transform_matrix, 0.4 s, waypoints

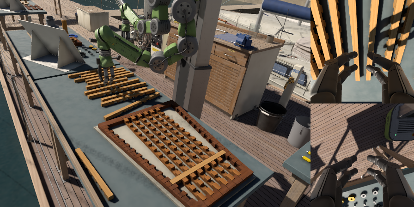R 215 -608 85, 0 0 -100, 0 100 0, 23, tips 18 -19 146, 18 19 146, -18 19 146, -18 -19 146. L 436 65 71, 0 1 -100, -32 95 1, 23, tips 19 19 146, 18 -19 146, -18 -19 147, -18 19 146. Base. Camera 523 1214 633, -27 -81 -52, -96 28 7
right matrix: -1.000 0.000 0.000 0.215 0.000 1.000 -0.001 -0.608 0.000 -0.001 -1.000 0.085; gripper: 0.023; thumb: 0.018 -0.019 0.146; index: 0.018 0.019 0.146; middle: -0.018 0.019 0.146; ring: -0.018 -0.019 0.146
left matrix: -0.946 -0.325 0.003 0.436 -0.325 0.946 0.009 0.065 -0.006 0.007 -1.000 0.071; gripper: 0.023; thumb: 0.019 0.019 0.146; index: 0.018 -0.019 0.146; middle: -0.018 -0.019 0.147; ring: -0.018 0.019 0.146
base: 0.000 0.000 0.000

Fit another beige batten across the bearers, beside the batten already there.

right matrix: -1.000 0.000 0.000 0.215 0.000 1.000 0.000 -0.608 0.000 0.000 -1.000 0.085; thumb: 0.018 -0.019 0.147; index: 0.018 0.019 0.147; middle: -0.018 0.019 0.147; ring: -0.018 -0.019 0.147
left matrix: -0.946 -0.324 0.002 0.377 -0.324 0.946 -0.002 -0.036 -0.001 -0.002 -1.000 0.063; gripper: 0.022; index: 0.018 -0.020 0.146; middle: -0.018 -0.019 0.146
